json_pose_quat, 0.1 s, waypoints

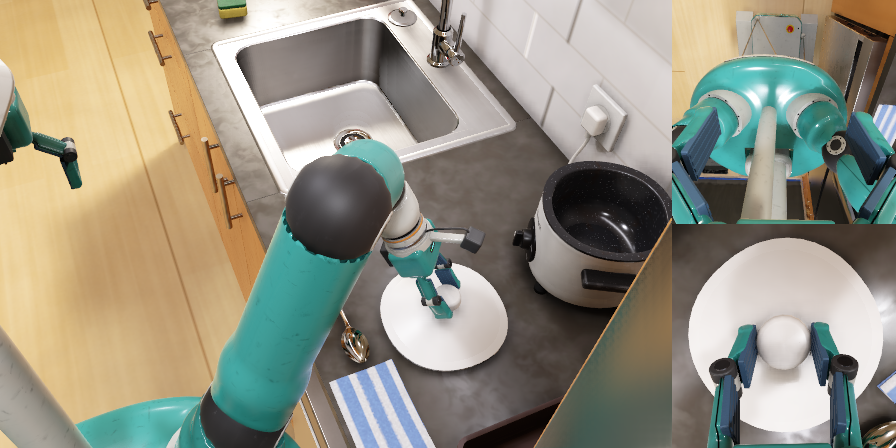R 159 -530 57, -33 -38 -86, -76 65 0, 43. L 302 -38 344, 0 0 -100, 0 -100 0, 96. Camera -293 -171 906, 59 -24 -77, -38 -93 0
{"right": {"position": [0.159, -0.530, 0.057], "rotation": [0.236, 0.401, -0.878, 0.108], "gripper": 0.043}, "left": {"position": [0.302, -0.038, 0.344], "rotation": [0.001, 1.000, 0.000, -0.001], "gripper": 0.096}}

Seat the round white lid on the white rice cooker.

{"right": {"position": [0.160, -0.530, 0.087], "rotation": [0.237, 0.397, -0.880, 0.107], "gripper": 0.029}, "left": {"position": [0.301, -0.038, 0.345]}}
